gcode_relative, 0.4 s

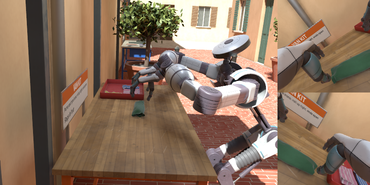R 728 -131 983, 23 0 -97, 97 0 23, 79, tips 21 8 153, 30 108 155, 6 108 155. L 734 122 985, 23 1 -97, -97 1 -23, 80, tips 21 -8 153, 30 -108 155, 5 -108 155. Base. Camera 785 1825 1459, -2 -97 -26, -100 1 4

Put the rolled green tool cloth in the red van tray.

T1 G91 G1 X-1.8 Y-1.5 Z-52.0 A0.1 B8.3 C-0.5 S80.0
T2 G91 G1 X8.0 Y-6.7 Z-52.9 A0.1 B8.4 C0.0 S88.4
T2 M100 (thumb) -0.1 4.1 0.0
T2 M100 (index) 0.2 -4.4 0.0
T2 M100 (middle) -0.1 -5.1 0.0
